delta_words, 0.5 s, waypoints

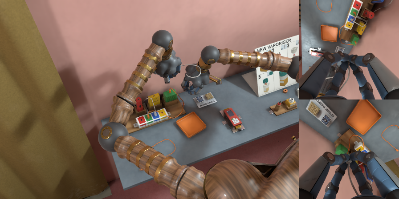R 135 1187 963, -27 95 12, -89 -21 -40, 3, tips 0 -12 178, 16 0 179, 0 10 178, -14 0 179. L 25 1040 926, 7 97 22, -100 6 4, 2, tips 0 10 178, 14 1 178, 0 -11 178, -12 1 179. Base. Camera 1425, -5 80 60, 100 6 0

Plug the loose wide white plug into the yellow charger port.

R left 103 down 39 near 18 tipnear 3 cw 1 tipright 3 close 3t500520486i468500477m500472479r531500479 L left 135 down 78 near 43 tipaway 6 ccw 19 tipleft 5 close 2t500480486i469499478m500531478r532499477
